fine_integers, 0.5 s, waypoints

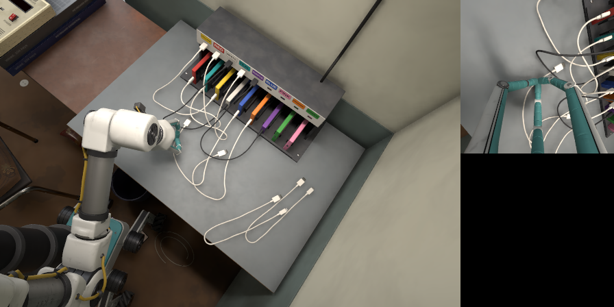R 441 -263 14, 34 -5 -94, 34 -92 17, 0, tips 0 -3 200, 5 4 201, -4 4 200. Base. Camera 180 -464 841, 32 3 -95, 33 -94 8
44051,-26346,1357,29314,5682,5027,0,0,-345,20019,500,362,20120,-404,437,20048,0,0,0

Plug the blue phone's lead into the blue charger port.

38692,-24820,1279,29462,3112,4857,0,0,447,19734,-643,-405,19640,448,-219,19659,11,7,-1
